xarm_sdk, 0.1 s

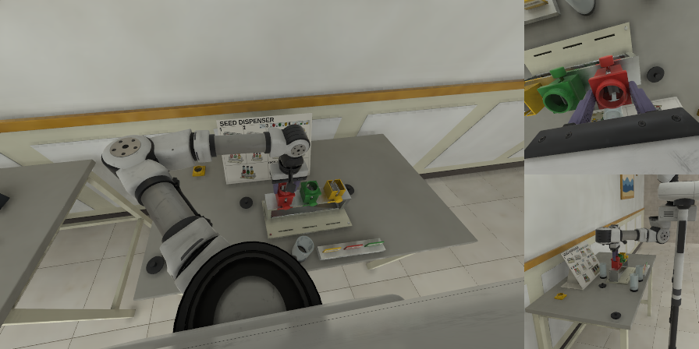R 571 -142 184, 0 0 -100, 0 100 0, 59. Base. Head -8 52. Camera 244 -11 708, 61 -9 -79, -15 -99 0
arm.set_servo_cartesian([570.8, -142.4, 183.9, 179.8, 0.0, -179.8])
arm.set_gripper_position(457)
base.move(0.0, 0.0, 0.0)
head.move(-8.4, 52.2)

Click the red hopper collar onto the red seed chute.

arm.set_servo_cartesian([570.8, -142.4, 177.9, 179.8, 0.0, -179.8])
arm.set_gripper_position(387)
